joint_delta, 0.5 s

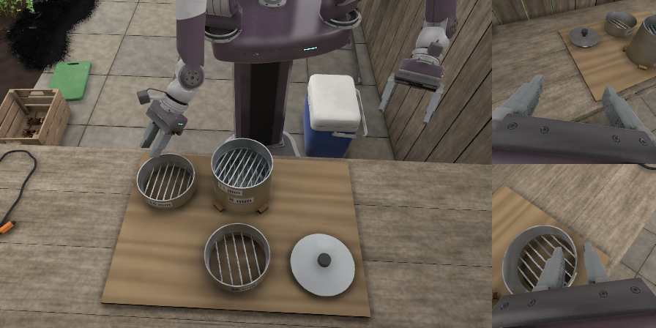R joints 24 -13 82 86 61 -26 148, 392 -428 103, 37 -59 -72, -84 -54 1, 32. L joints 25 7 37 111 99 47 21, 478 205 207, 66 -49 -57, -67 -73 -14, 94. Torso joints 755. Camera 994 -293 826, -57 11 -81, 19 98 1

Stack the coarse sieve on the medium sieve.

R510582515437431485567500 L501502490507498500502500 T498
